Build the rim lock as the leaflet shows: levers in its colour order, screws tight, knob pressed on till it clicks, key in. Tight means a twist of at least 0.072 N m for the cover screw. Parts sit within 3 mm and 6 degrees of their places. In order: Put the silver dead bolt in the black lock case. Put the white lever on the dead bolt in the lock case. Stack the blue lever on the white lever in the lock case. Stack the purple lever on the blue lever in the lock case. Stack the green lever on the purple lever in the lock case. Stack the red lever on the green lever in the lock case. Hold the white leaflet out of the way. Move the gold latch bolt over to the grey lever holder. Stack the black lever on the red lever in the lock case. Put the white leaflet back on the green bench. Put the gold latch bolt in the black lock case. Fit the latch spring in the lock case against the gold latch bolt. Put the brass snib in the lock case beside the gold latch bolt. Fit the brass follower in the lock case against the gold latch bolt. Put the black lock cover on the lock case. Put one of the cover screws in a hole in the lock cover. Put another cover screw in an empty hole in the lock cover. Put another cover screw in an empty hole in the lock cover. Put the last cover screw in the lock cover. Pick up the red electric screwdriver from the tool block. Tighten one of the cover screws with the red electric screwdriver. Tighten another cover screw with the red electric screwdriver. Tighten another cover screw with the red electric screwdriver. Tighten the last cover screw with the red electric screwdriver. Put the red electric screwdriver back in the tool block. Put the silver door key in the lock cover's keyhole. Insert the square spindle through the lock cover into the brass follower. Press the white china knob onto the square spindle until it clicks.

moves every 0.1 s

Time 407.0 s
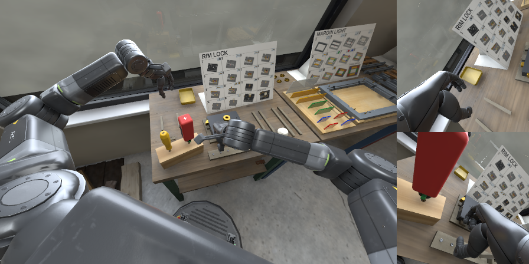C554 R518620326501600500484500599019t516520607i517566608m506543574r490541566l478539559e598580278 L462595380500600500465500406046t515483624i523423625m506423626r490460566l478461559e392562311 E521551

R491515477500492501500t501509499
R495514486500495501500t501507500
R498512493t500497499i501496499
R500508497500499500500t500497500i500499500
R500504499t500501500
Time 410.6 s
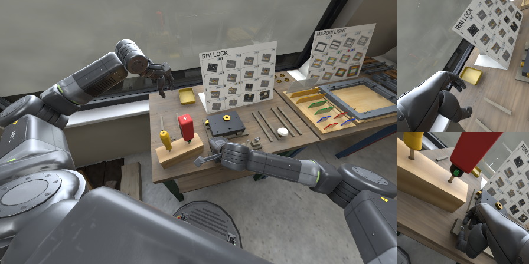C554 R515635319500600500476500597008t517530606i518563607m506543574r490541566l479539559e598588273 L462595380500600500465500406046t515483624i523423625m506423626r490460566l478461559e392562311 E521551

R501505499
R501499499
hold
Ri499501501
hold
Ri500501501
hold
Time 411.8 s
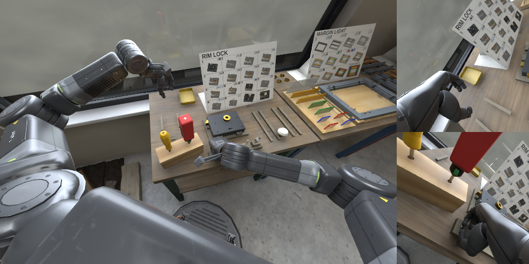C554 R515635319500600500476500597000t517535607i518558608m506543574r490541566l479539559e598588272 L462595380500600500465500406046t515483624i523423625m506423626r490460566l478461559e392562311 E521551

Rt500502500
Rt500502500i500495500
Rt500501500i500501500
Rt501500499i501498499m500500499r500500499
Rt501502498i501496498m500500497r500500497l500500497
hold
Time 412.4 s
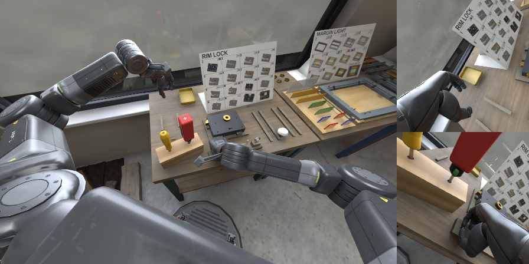C554 R515635319500600500476500597000t518536606i519556608m506543572r490541564l479540558e598588272 L462595380500600500465500406046t515483624i523423625m506423626r490460566l478461559e392562311 E521551

Rt500503499i500495498m500500497r500500497
Rm500500497r500500497l500500498
Rm500500497r500500497l500500498
Rm500500497r500500497l500501498
Rm500500497r500500497l500501498
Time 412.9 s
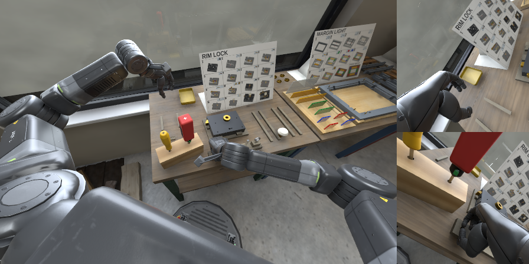C554 R515635319500600500476500597000t518536606i519555608m506543568r490540560l479540554e598588272 L463595380500600500465500406046t515483624i523423625m506423626r490460566l478461559e392562311 E521551

hold
Rm500501498r500501498l500501498
R500498499
R500497499
R501494499
R501491498
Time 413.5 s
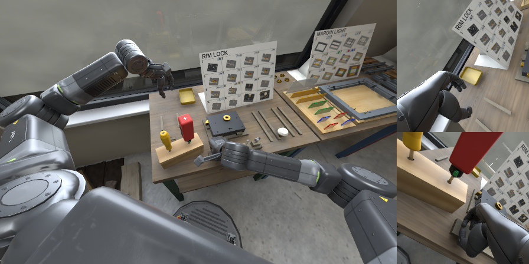C554 R515634319500600500476500597000t517536607i519555608m506544565r490541558l478541552e598588273 L462595380500600500465500406046t515483624i523423625m506423626r490460566l478461559e392562311 E521551

R501488499
R500488499
R500488499
R500490499
R500492499
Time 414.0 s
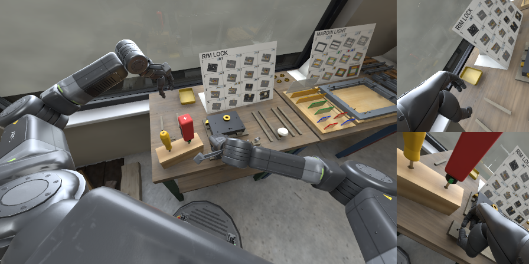C554 R515628319500600500476500597000t517536607i519555608m506544565r490541558l478541552e598586274 L462595380500600500465500406046t515483624i523423625m506423626r490460566l478461559e392562311 E521551

R501494499
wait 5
R500499499
hold
hold
hold
R502497504499500501500
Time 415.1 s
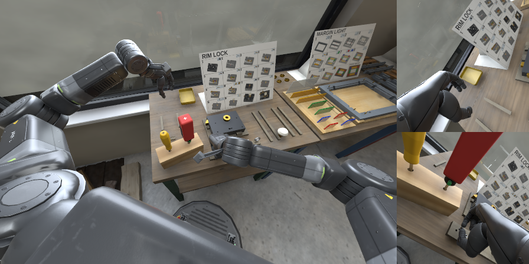C554 R515627319500600500476500597000t517536607i519555608m506544565r490541558l478541552e598585274 L462595380500600500465500406046t515483624i523423625m506423626r490460566l478461559e392562311 E521551

R504495511497500502500
R507491522495500503500
R509488530493500505500e502485507
R511485539491500507500
R513484543490500507500
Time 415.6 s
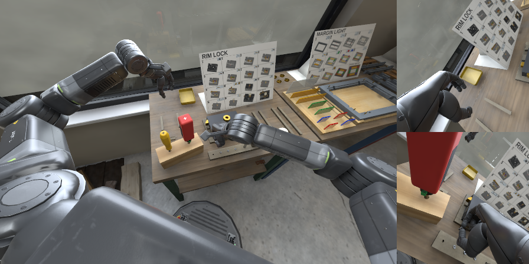C554 R518623332493599489476509597000t517536607i519554608m506544565r490541558l478541552e599580277 L462595380500600500465500406046t515483624i523423625m506423626r490460566l478461559e392562311 E521551

R512487538491500506500
R509492529494500505500
R506498518496500504500
R503503508
R501504502
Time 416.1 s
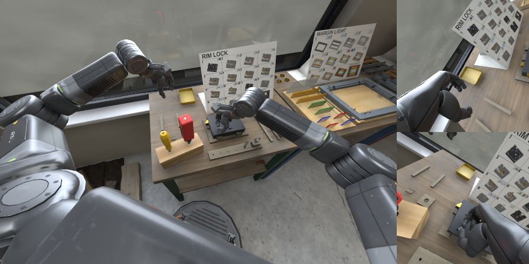C554 R522620345486597478474518595000t517536607i519554608m506544565r490541558l478541552e595577281 L462595380500600500465500406046t515483624i523423625m506423626r490460566l478461559e392562311 E521551

R501503500
hold
hold
hold
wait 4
R500500499498499500500
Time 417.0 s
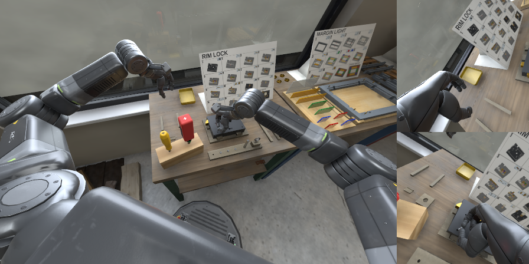C554 R522621345486597479475517595000t517536607i519554608m506544565r490541558l478541552e595577280 L462595380500600500465500406046t515483624i523423625m506423626r490460566l478461559e392562311 E521551

R500501498495499499500
R499502498494498499500
R498503498493498499500
R499503498494498499500
hold
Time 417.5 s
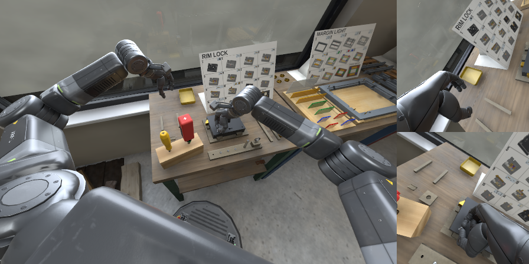C554 R521623345488594468472528592000t517536607i519554608m506544565r490541558l478541552e592577283 L462595380500600500465500406046t515483624i523423625m506423626r490460566l478461559e392562311 E521551

R501501499
hold
hold
R500500499
R500500499501500500500
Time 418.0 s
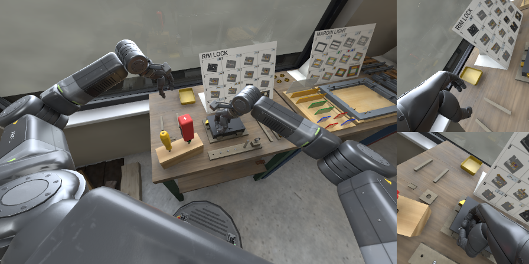C554 R522624345489594468472528592000t517536607i519554608m506544565r490541558l478541552e591577283 L462595380500600500465500406046t515483624i523423625m506423626r490460566l478461559e392562311 E521551

R501499499503500499500
R501499499505500497500
R500499498506500495500e502495501
R499499498508500494500
R499499497509501494500
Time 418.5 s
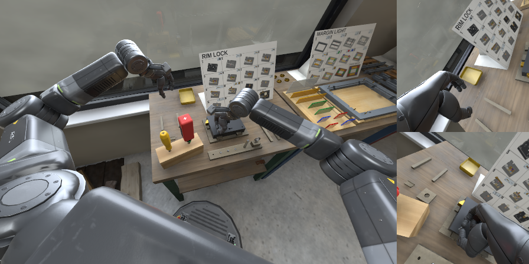C554 R521624345494597476473522594000t517536607i519554608m506544565r490541558l478541552e592576283 L462595380500600500465500406046t515483624i523423625m506423626r490460566l478461559e392562311 E521551

R500499496510501494500
R500499497509501494500
R500500497507500496500
R499501498
hold
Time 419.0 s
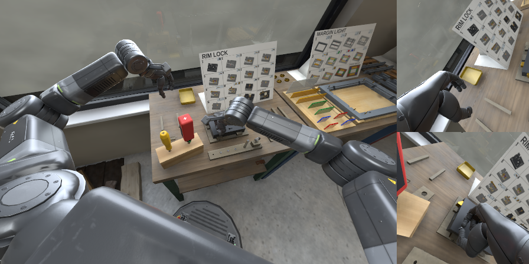C554 R521624344502599489476511596000t517536607i519554608m506544565r490541558l478541552e593576282 L462595380500600500465500406046t515483624i523423625m506423626r490460566l478461559e392562311 E521551

R500502499
R500502499
R500502499
hold
hold
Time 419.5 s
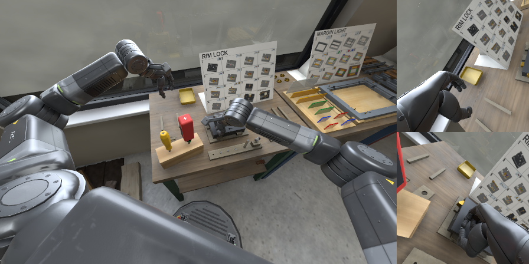C554 R521626344502599489475511596000t517536607i519555608m506544565r490542557l478541552e593577282 L462595380500600500465500406046t515483624i523423625m506423626r490460566l478461559e392562311 E521551

R501499498t500503498m500500499r499501500
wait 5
Rt500502499i500498499
Rt500499500i500499500
Ri500501500
Rt500498500i500502500
Rt500497500i500503500
Rt500496500i499503500
Rt500498500i499504500m500499503r500500502l500500502
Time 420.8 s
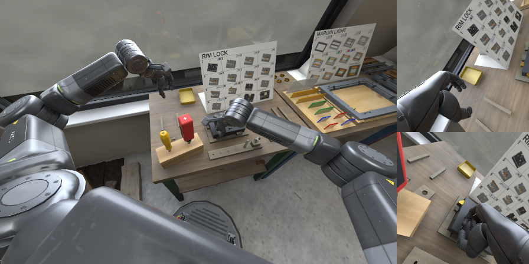C554 R521626344502599489475511596004t517532606i518559608m507544564r490542558l478541552e593577282 L462595380500600500465500406046t515483624i523423625m506423626r490460566l478461559e392562311 E521551

Rm500500506r501498503l500500503
Rt500501500m500499507r501497504l501498505
Rm500500506r500498504l500499503
Rm500500502r500500502
Rm500500502r500500502l500500502
R500499499r500500502
Rm500500502
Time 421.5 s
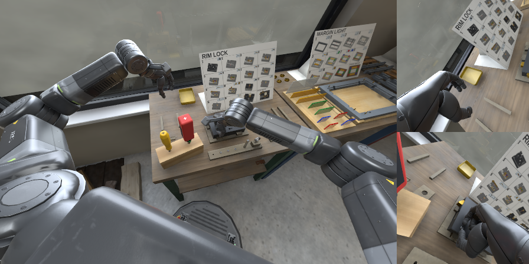C554 R521626344502599489475511596004t517533606i518561608m507543573r490539564l478540558e593577282 L462595380500600500465500406046t515483624i523423625m506423626r490460566l478461559e392562311 E521551

R500497499r500500502
R501494499r500501501l501499501
R500489500r500501501
R500483501
R500478499
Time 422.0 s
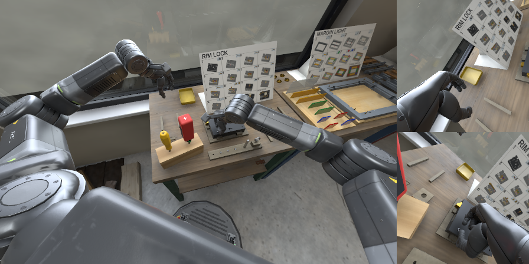C554 R521621345502599489475511596004t517533606i518561608m507543574r490540566l479539559e593575283 L462595380500600500465500406046t515483624i523423625m506423626r490460566l478461559e392562311 E521551

R501477495501500500500
R502482487502500500500
R503491476503500500500e513497493
R504501466504500501500e518504487
R505510459505501501500e520512482
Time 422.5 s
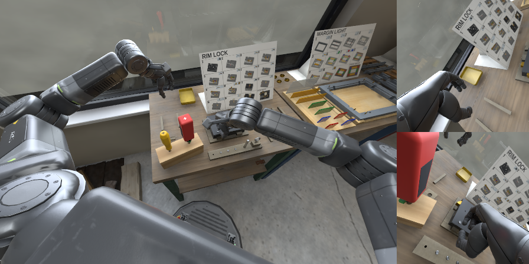C554 R522616334501600495476506597004t517533606i518561608m507543574r490540566l479539559e599573280 L462595380500600500465500406046t515483624i523423625m506423626r490460566l478461559e392562311 E521551

R505516458505501501500e517517480
R504518465504500501500e513516482
R502518476
R501517486501500500500
R501512494501500500500
